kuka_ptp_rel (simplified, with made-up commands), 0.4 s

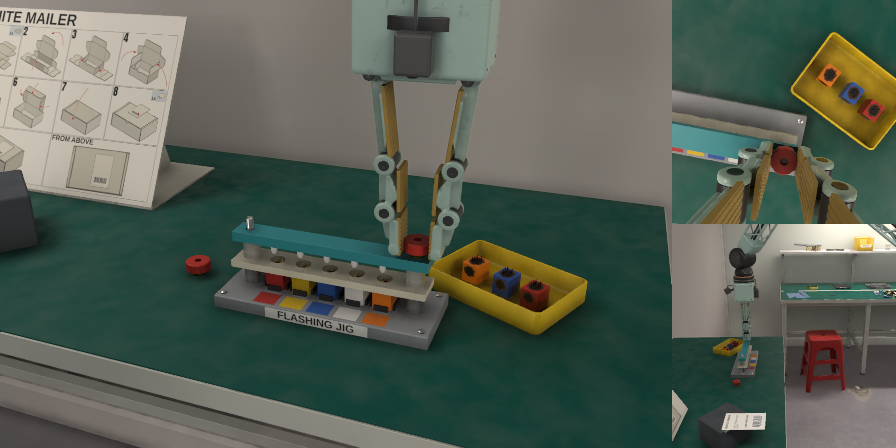R joints 35 49 90 0 41 142, 737 -496 110, 0 0 -100, 6 -100 0, 28. Torso joints 157. Camera 109 -652 416, 84 33 -42, 36 -93 -1

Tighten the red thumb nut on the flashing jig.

PTP_REL {A1 -0.01, A2 0.01, A3 -0.02, A4 -0.02, A5 0.03, A6 12.01}
GRIP(17.2)
